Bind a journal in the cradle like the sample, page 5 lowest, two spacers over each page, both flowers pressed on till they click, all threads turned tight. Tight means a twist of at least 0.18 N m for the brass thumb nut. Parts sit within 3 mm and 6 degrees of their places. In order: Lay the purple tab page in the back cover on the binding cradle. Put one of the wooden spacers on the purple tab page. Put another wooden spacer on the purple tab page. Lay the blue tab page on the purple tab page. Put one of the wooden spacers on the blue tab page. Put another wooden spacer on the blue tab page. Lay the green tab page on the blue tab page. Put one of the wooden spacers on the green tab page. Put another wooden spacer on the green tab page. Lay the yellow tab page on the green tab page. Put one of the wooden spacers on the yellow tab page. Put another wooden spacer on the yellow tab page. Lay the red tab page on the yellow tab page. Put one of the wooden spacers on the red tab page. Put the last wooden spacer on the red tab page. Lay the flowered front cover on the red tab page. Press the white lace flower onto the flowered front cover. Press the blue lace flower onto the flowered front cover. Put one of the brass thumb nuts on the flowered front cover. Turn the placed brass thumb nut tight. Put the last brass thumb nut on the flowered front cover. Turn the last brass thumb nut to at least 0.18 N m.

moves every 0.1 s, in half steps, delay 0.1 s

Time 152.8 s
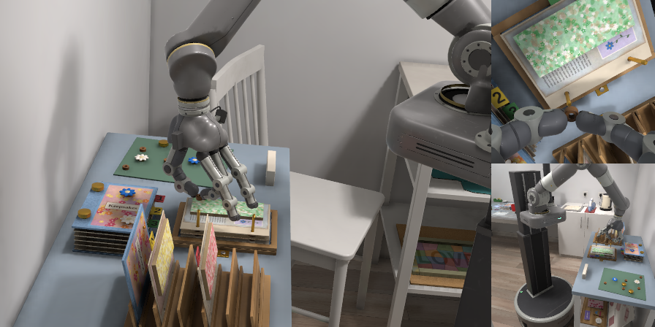C526 R493685589512599493584486447008t500482658i530601673m500513660r470600673e546549631

hold
hold
R498516500
R496530499
R496532499
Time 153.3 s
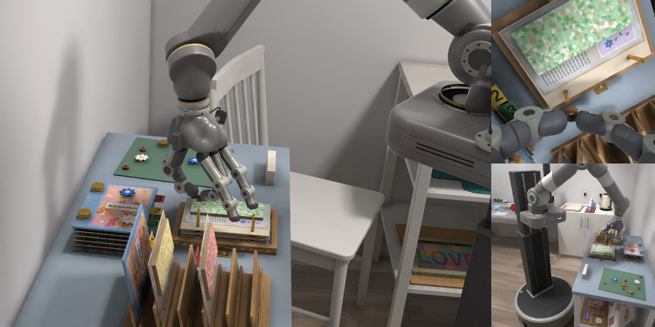C526 R493686589512599493584486447008t500482658i530601673m500513660r470600673e545550631

R498526500
R500526500
R502532500
R500538500
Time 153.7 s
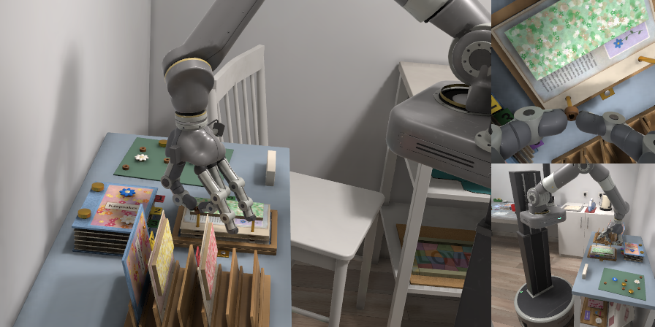C526 R492693589512599493584486447008t500482658i530601673m500513660r470600673e542554631

R500536500t500503499m500496498
R500522500t500501500m500499500
Rt500499500m500501500
Rt500497500m500502500
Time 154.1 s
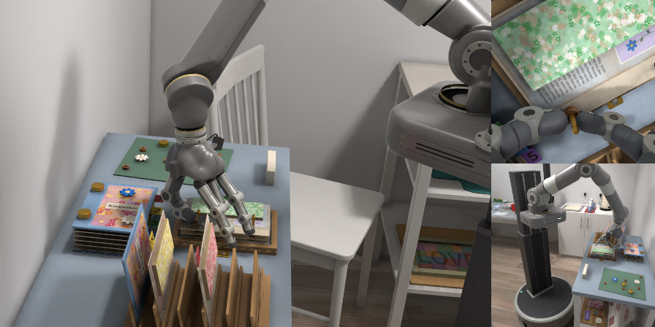C526 R492700589512599493584486447008t500482658i530601673m500513661r470600673e539559631

Rt500496500m500504500
Rt500494500i500510494m500508500r500510494
Rt500496500i500517490r500517490
Ri500519488r500519488
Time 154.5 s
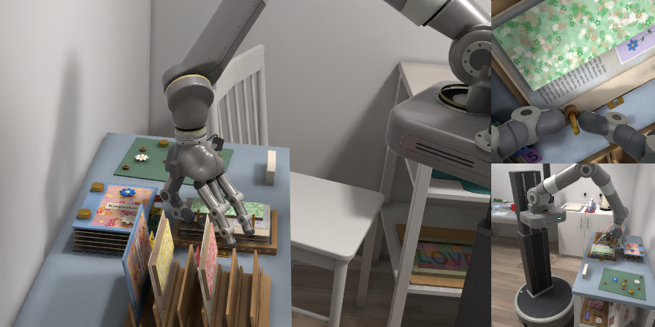C526 R492700588512599493584486447017t500478658i530605671m500518660r470604671e539559631

Ri500514490r500513490
Ri500507494r500508493
Ri500504496r500505495
Ri500503497r500504497
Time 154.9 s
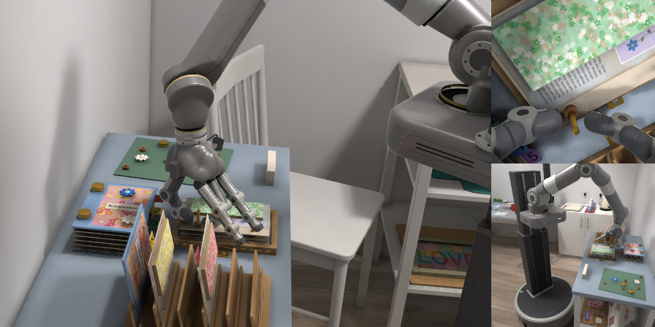C526 R492700588512599493584486447022t500476658i530622660m500521661r470621660e539559631

Ri500504496
Ri500503497r500501499
Ri500503497
R500496500t500499500m500501500
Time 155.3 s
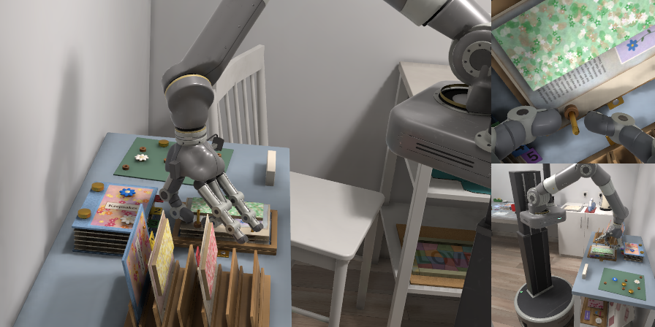C526 R492700588512599493584486447022t500476658i530620661m500522661r470624658e539559631

R500478500i500503497
R499456504
R495436521500502502500i500503497
R488430544500506500500i500506495
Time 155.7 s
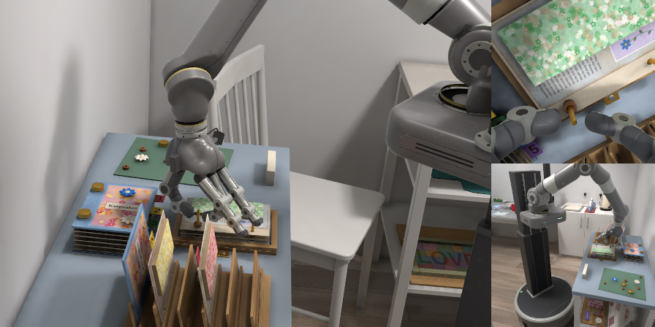C526 R492693589512599493584486447024t500475658i530618662m500522661r470624657e544553632

R479462575500508500500
R472502600502510500500
R467522612502512500500i500503497
R467524612502512502500
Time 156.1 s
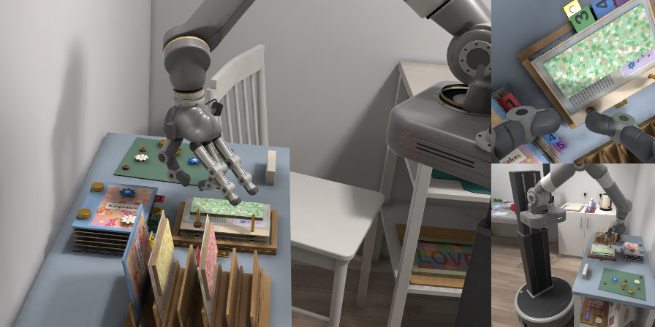C526 R487687607510599493580487441024t500475658i530624658m500522661r470624657e547553642

R469522612502512502500i500501499
R470522610503512503500i500503497
R470522610503512503500
R470520610502512502500
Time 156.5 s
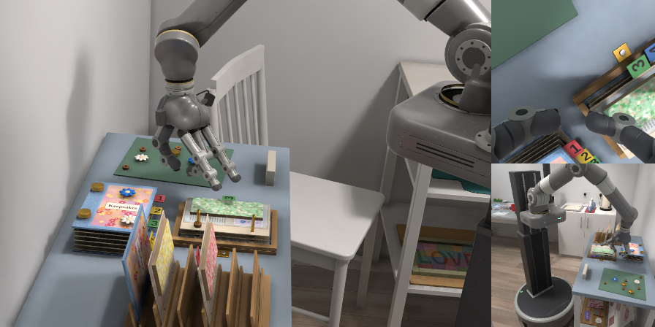C526 R480692629509599493575489435024t500475658i530622659m500522661r470624657e547557649

R470520610502512502500
R470522610503512503500
R471522604503512505500
R472520598503510505500
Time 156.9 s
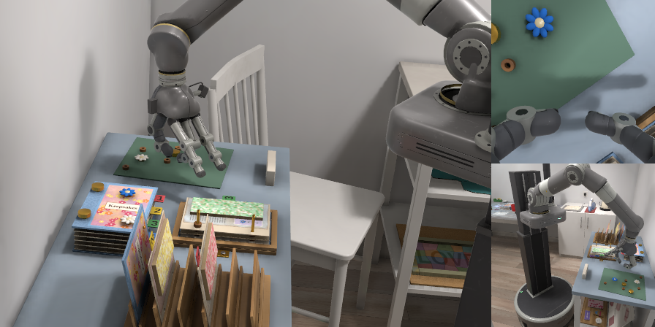C526 R473697657507600494568491427024t500475658i530622659m500522661r470624657e546569660

R479514577503508503500
R487510550502506500500
R493504523
hold
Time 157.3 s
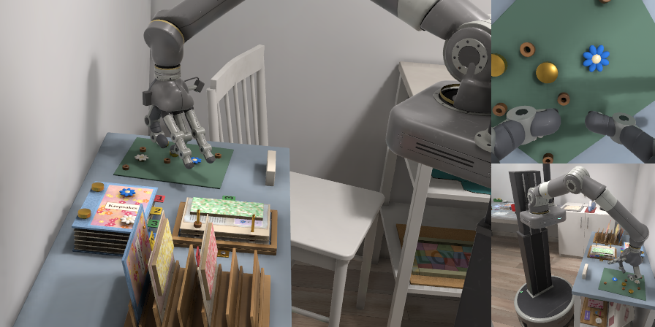C526 R469700671505600494564492424024t500475658i530622659m500522661r470624657e546575664

hold
hold
R498518500
R498536500
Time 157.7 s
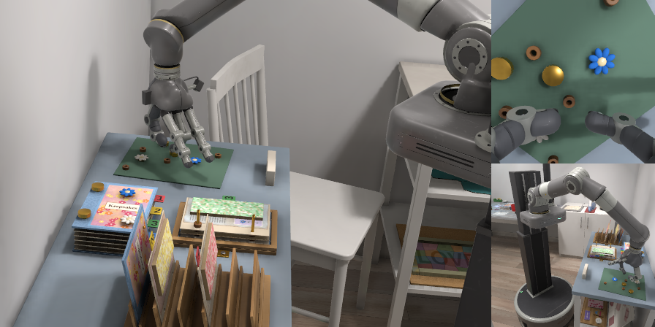C526 R468700672505600495564493424024t500475658i530622659m500522661r470624657e545576664

R500542500
R498534500
R500520500
hold
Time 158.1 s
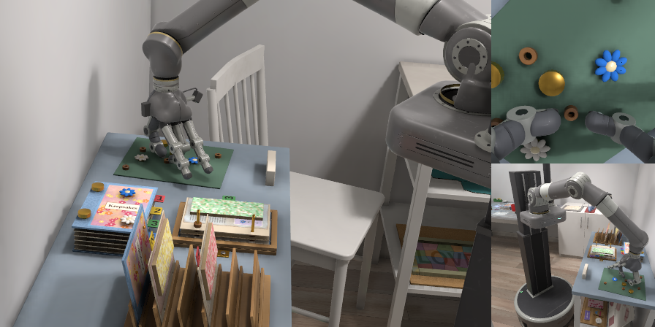C526 R468709672505600494564492424024t500475658i530622659m500522661r470624657e544582664

hold
Rt500504500i500503497m500495499
Rt500505500m500494499
hold
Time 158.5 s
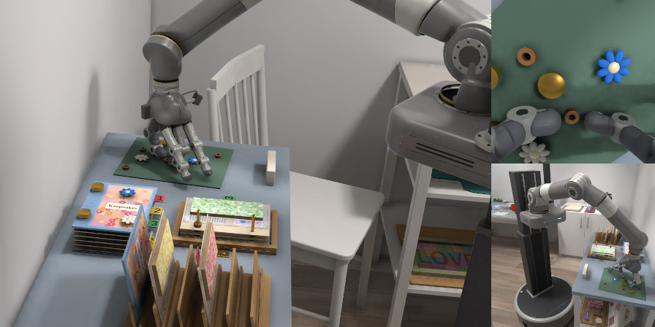C526 R468709672505600495564493424018t500478658i530622660m500519660r470624657e544582664

Rt500504500i500503497m500495500
Rt500503500m500495500
Rt500503500
Rt500499500m500499500
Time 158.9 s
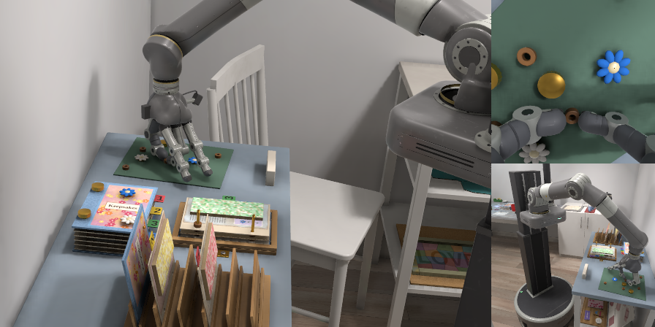C526 R468709672505600495564493424011t500481658i530621660m500515660r470624657e544581664

Rt500501499i500502498m500497498r500497503
R500502500t500501498i500498502m500496497r500494505
Rt500503498i500495504m500495497r500493506
Ri500494505m500496499r500492506
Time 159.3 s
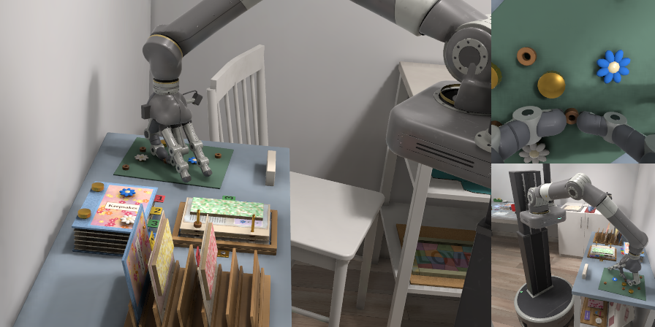C526 R468709672505600495564493424009t500481657i530618663m500513659r470620661e544582664

Ri500494504r500492506
Ri500495504r500492506
R500498500i500496503r500492505
R500488500i500495503r500492505
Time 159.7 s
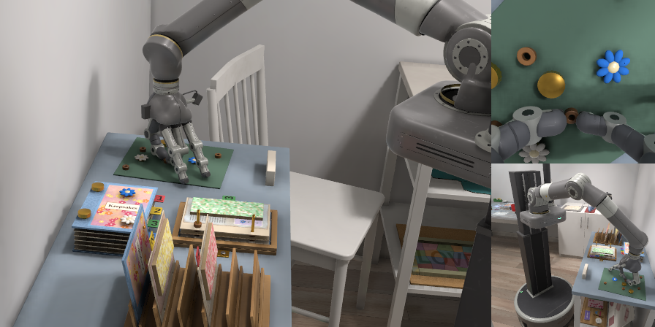C526 R468709672505600495564493424008t500481657i530612667m500513659r470611668e544581664

R502474498t500503499i500499501m500496499r500492505
R509454488500498500500r500493504
R517440471500494502500i500498501r500494503
R536452440502484502500t500504499i500499501
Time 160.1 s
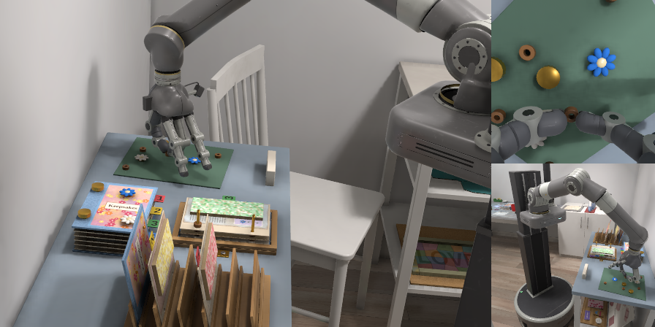C526 R470700669504600495566493425008t500482657i530610669m500513660r470602673e547572663

R553470415502478500500m500495498
R560482403500476500500i500499501
R561484401500474502500i500500499
R563484401500474502500
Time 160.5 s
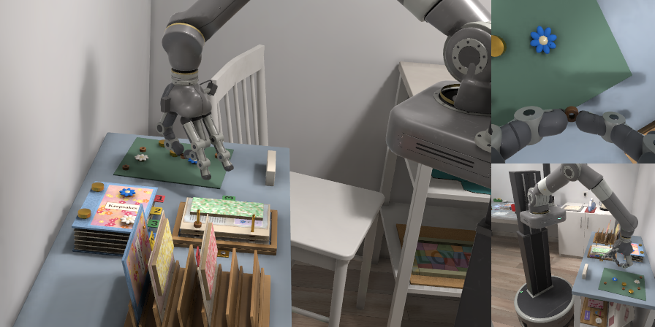C526 R483695648503600497579496438008t500482658i530609670m500513660r470600673e552557657

R563484401502474500500
R561484401502474500500
R559484400500476500500e511456449
R560484403500476500500
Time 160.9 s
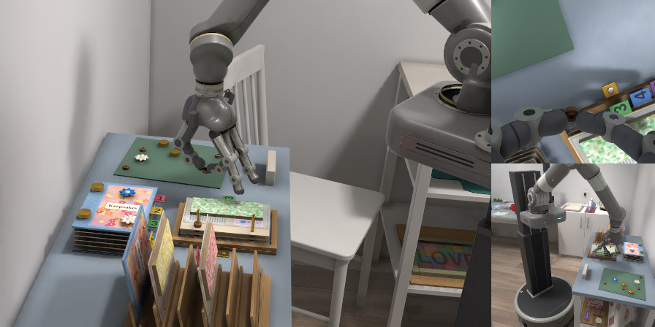C526 R497691626502600499589498455008t500482658i530604673m500513660r470600673e555545647

R562484403500474500500
R562484403500474500500
R560484403500476502500
R558486404500476502500
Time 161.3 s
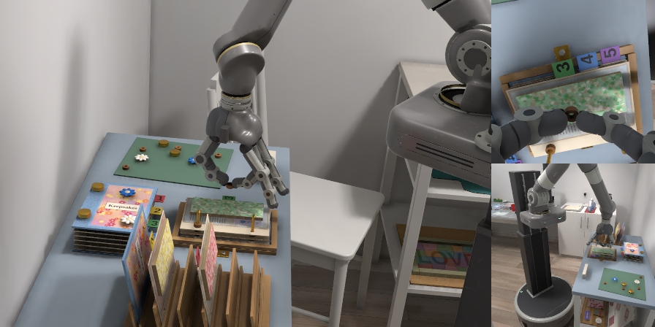C526 R510687604501600499596499473008t500482658i530604673m500513660r470600673e558537635

R554486414500478500500
R541490433500484500500
R528494457500488500500
R514496481
